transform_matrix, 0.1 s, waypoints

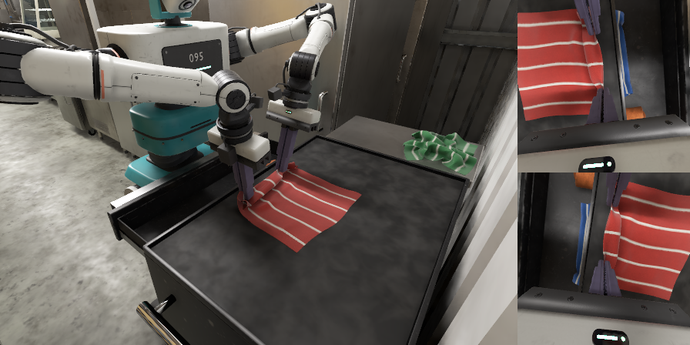R 420 -122 985, -5 21 -98, 100 0 -5, 3. L 419 28 987, -5 -21 -98, -100 0 5, 2. Base. Camera 780 -538 1382, -52 67 -53, 79 61 0
right matrix: 0.011 0.999 -0.049 0.420 0.979 0.000 0.205 -0.122 0.205 -0.050 -0.977 0.985; gripper: 0.003
left matrix: 0.008 -0.999 -0.048 0.419 -0.979 0.002 -0.206 0.028 0.206 0.049 -0.977 0.987; gripper: 0.002
base: 0.000 0.000 0.000

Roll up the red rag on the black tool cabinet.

right matrix: 0.039 0.983 -0.178 0.402 0.979 -0.002 0.206 -0.121 0.202 -0.182 -0.962 0.992; gripper: 0.006
left matrix: 0.037 -0.984 -0.175 0.403 -0.978 0.000 -0.207 0.027 0.203 0.179 -0.963 0.994; gripper: 0.006
